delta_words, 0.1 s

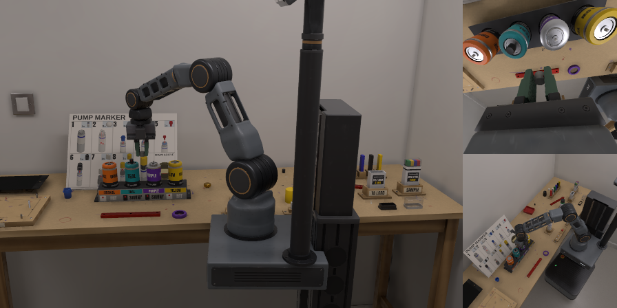R -306 462 1550, 0 100 0, 99 0 12, 18. Base. Camera 647, 0 29 96, 100 -1 0

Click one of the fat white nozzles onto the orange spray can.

R left 54 down 1 away 13 tipaway 0 close 9 B500500500
